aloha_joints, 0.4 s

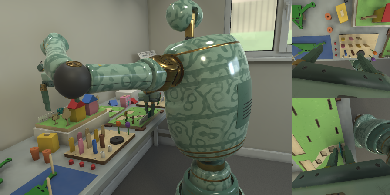R joints 105 22 -108 121 109 -87 20, 378 -53 25, 0 0 -100, -97 -26 0, 22. L joints 131 84 -100 113 149 -134 79, 404 439 207, 0 0 -100, 0 -100 0, 110. Torso joints 245. Base. Camera -338 862 420, 61 -75 -25, -79 -62 -5
[2.278, 1.474, -1.747, 1.967, 2.605, -2.336, 1.378, 1.00, 1.838, 0.377, -1.891, 2.108, 1.907, -1.527, 0.351, 0.20, 0.245, 0.000, 0.000, 0.000]

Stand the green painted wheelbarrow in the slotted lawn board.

[2.279, 1.474, -1.747, 1.968, 2.605, -2.336, 1.377, 1.00, 1.865, 0.381, -1.880, 2.117, 1.940, -1.534, 0.350, 0.20, 0.245, 0.000, 0.000, 0.000]
